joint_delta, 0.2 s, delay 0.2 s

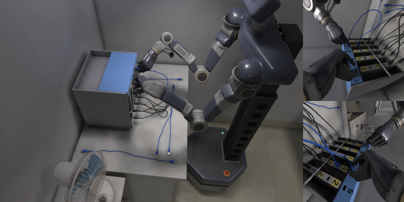R joints -37 41 38 98 11 -89 -111, 592 -60 305, 77 -8 -63, 0 99 -12, 2, tips 16 35 124, 16 59 125, 6 45 63, -10 43 56, -22 41 51. L joints 11 38 -7 94 48 -88 -93, 587 118 314, 71 -7 -70, 5 100 -5, 9, tips 15 -30 125, 15 -64 125, 7 -43 74, -10 -41 66, -21 -39 59. Torso joints 630. Base. Camera 391 948 1234, 8 -63 -77, -99 -11 -2

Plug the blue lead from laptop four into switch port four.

R505503500493502500495498t502514495i502486495m500500500r500500500l500500500 L500501500498500501499501t500501500i500500500m500500500r500500499l500499500 B500500500
